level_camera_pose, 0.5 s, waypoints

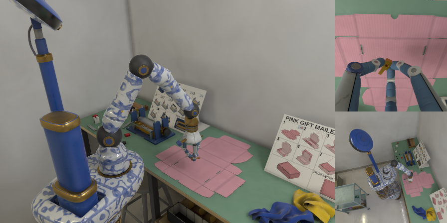R 78 815 1194, 0 100 0, -24 0 97, 8, tips 0 -23 146, 6 3 147, -7 3 146. Base. Camera 915, -2 43 90, 100 6 0
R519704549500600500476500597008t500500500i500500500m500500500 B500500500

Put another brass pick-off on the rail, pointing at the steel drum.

R492693586499600500457500590000t500507498i492495495m508495495
